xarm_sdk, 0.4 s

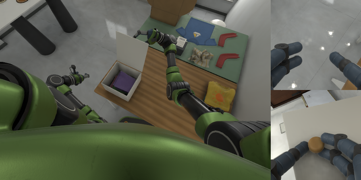R 601 95 309, -32 93 -16, -22 -24 -95, 13, tips 0 -18 145, 12 16 146, -12 9 146. L 409 458 135, 63 27 -73, 22 -96 -17, 40, tips 0 29 146, 12 -28 146, -12 -28 147. Base. Camera 89 9 821, 35 5 -93, 15 -99 0
right.set_servo_cartesian([601.4, 95.1, 308.7, -99.6, 16.5, 16.1])
right.set_gripper_position(86)
right.move_thumb(0.0, -17.6, 145.1)
right.move_index(11.5, 15.6, 146.2)
right.move_middle(-11.5, 9.0, 146.0)
left.set_servo_cartesian([409.3, 457.8, 134.6, -166.9, -41.5, 4.1])
left.set_gripper_position(271)
left.move_thumb(0.0, 29.2, 145.6)
left.move_index(11.5, -28.2, 146.3)
left.move_middle(-11.5, -27.9, 146.6)
base.move(0.0, 0.0, 0.0)

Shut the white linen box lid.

right.set_servo_cartesian([568.1, 106.0, 319.1, -105.9, 8.0, 14.7])
right.set_gripper_position(0)
right.move_thumb(0.0, -2.5, 139.1)
right.move_index(11.5, 4.6, 142.2)
right.move_middle(-11.5, -1.0, 141.9)
left.set_servo_cartesian([409.1, 457.6, 134.7, -166.8, -41.5, 4.1])
left.set_gripper_position(270)
left.move_thumb(0.0, 28.8, 145.6)
left.move_index(11.5, -27.8, 146.3)
left.move_middle(-11.5, -27.5, 146.5)
base.move(0.1, 0.0, 0.0)
